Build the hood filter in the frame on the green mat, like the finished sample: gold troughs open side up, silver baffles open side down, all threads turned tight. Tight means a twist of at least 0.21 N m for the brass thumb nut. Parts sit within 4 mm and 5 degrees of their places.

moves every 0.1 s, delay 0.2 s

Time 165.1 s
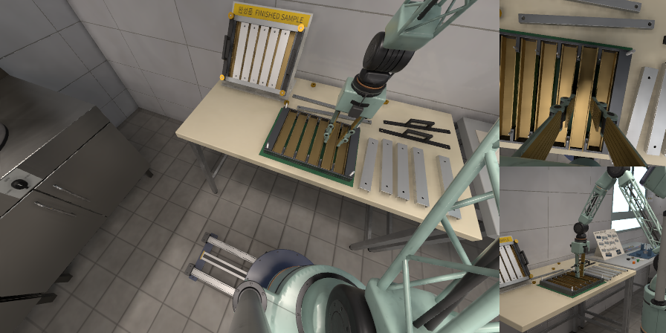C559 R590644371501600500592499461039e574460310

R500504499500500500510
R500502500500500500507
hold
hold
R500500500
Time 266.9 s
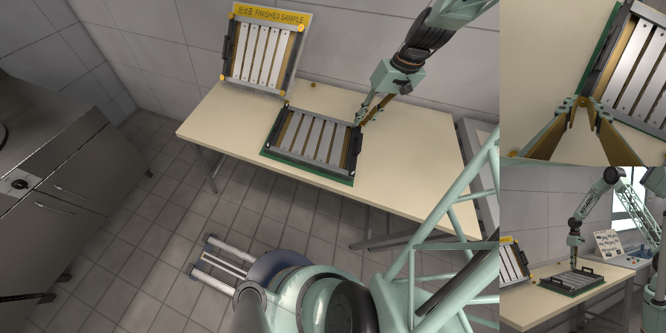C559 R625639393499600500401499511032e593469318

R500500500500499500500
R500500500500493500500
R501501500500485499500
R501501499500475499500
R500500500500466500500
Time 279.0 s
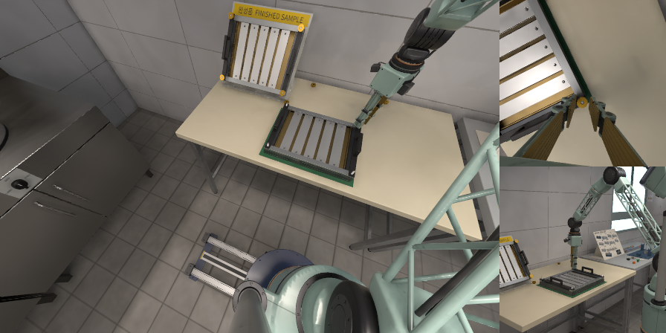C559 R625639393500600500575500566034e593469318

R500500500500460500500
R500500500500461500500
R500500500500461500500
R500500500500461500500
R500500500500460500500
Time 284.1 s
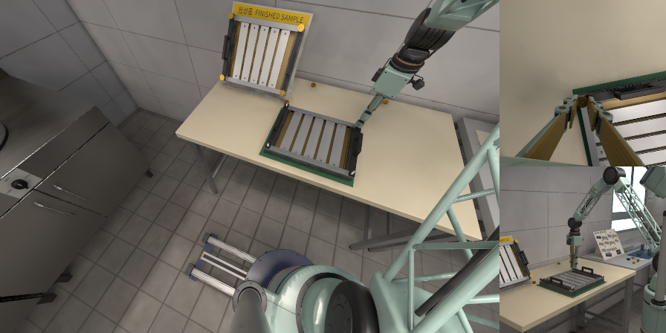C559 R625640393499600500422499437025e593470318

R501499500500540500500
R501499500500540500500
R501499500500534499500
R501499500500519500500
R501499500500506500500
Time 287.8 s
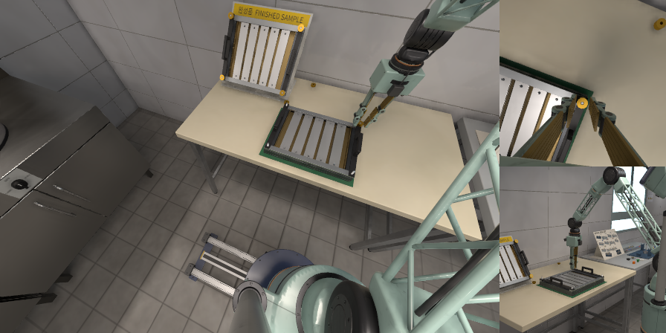C559 R625640393500600500600500498034e593470318

R500500500500461500500
R500500500500466500500
R500500500500480500500
hold
hold
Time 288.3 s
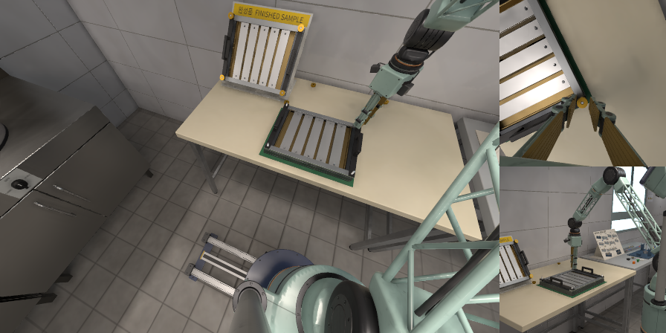C559 R625640393500600500579500562034e593470318

R500500500500501500482
hold
hold
hold
hold
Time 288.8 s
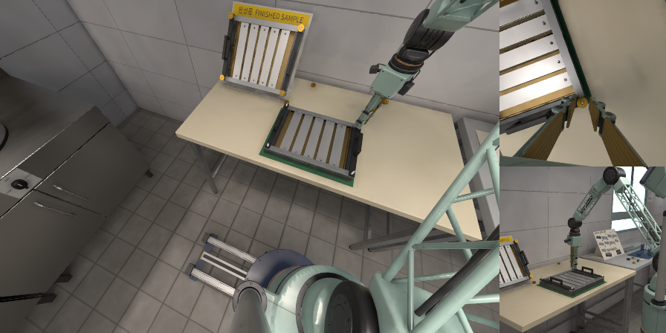C559 R625640393500600500578500563026e593470319

hold
R501500501501505500500
R501500501501520499500
R501500501500533499500
R501500501500539500500
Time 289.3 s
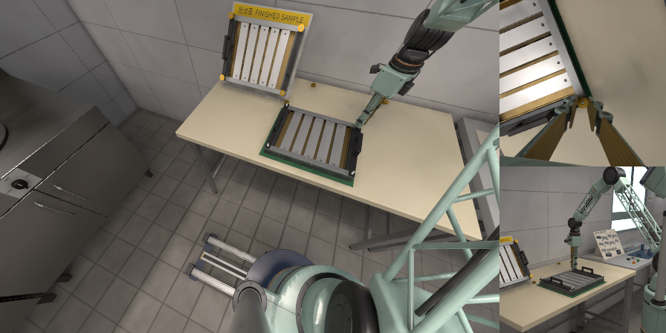C559 R625640393500600500585500552025e593470318

R501500501501540500500
R501500501501540500500
R501500501500541500500
R501499501500542500500
R501499501500542500500
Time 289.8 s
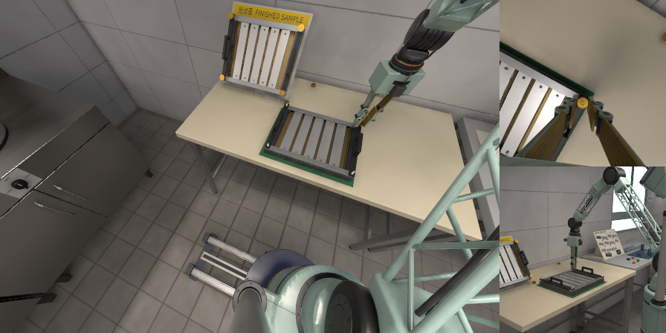C559 R625640393500600500598500481025e593470318

R501499501500542500500
R501499501500541500500
R501499501500541500500
R501499501500542499500
R501499501500542499500
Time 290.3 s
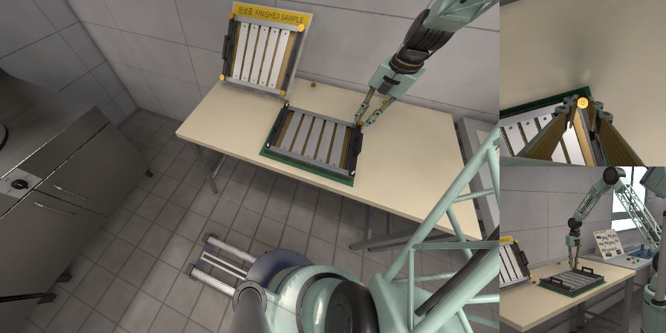C559 R625640393500600500556500417025e593470318

R501499501500542500500
R501499501500542500500
R501499501500542500500
R501499501500542500500
R501499500500537500500
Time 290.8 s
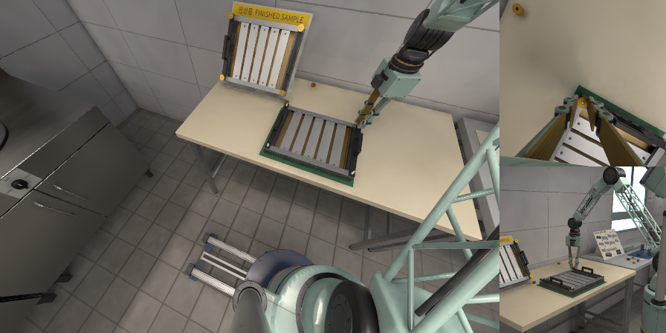C559 R625640393500600500481500402025e593470319

R501499500500529500500
R501499500500524500500
R501499501500522500500
R501499501500522500500
R501499500500522500500
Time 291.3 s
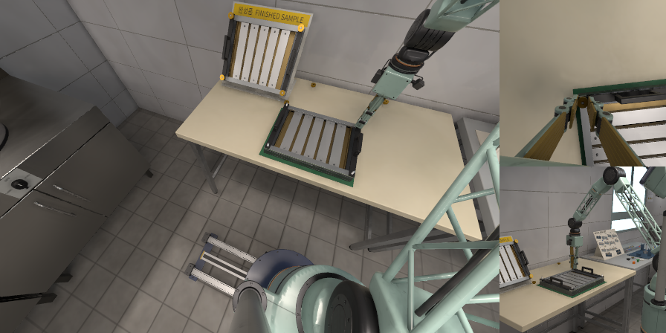C559 R625640393499600500433500426025e593470318

R501499500500522500500
R501499501500523500500
R501499501500520500500
R500499501500514500500
R500500500500496500500
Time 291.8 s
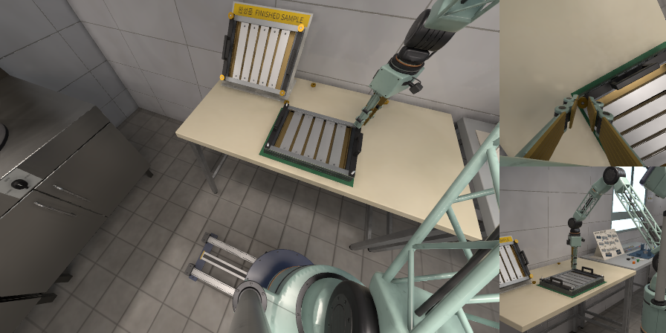C559 R625640393499600500410499456026e593470319

hold
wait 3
R500500500500500500510
R500500500500500500508
hold
hold
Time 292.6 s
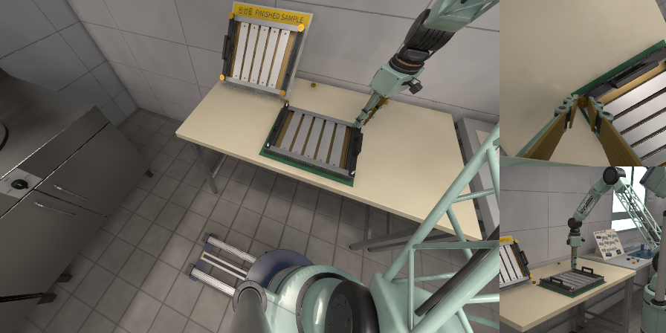C559 R625640393499600500412499452026e593470319

hold
hold
R500497500
R500487501
R498479505500497500506
R493478517500486500500
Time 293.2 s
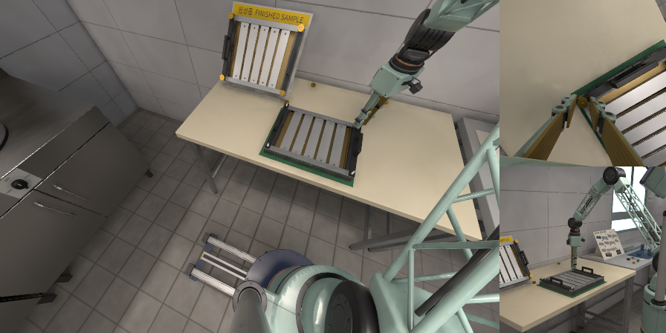C559 R625639393499600500412499452034e593469317

R488484531500474499500
R485491539500468499500
R484495542500466500500
R484497544500465500500
R484498544501465500500
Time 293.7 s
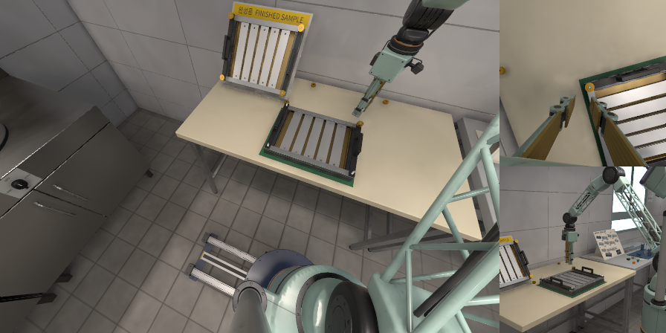C559 R620630407500600500437500423040e588471323

R484499543501465501500
R484501543501465501500
R483503543502465500500
R483504543502466500500
R484504542502466501500
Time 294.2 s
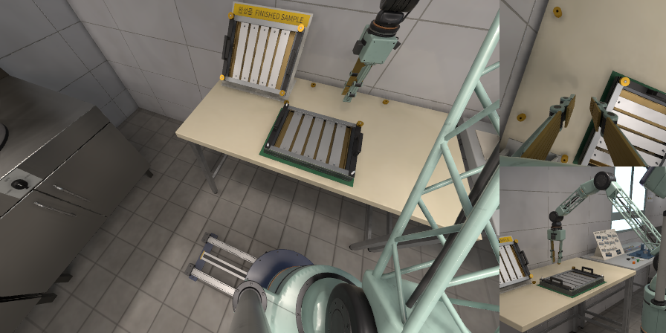C559 R611629430500600498498498400040e583483337

R485507543502466501500
R484507542502465500500
R484509543502466500500
R484510542502466500500
R484511542502466501500
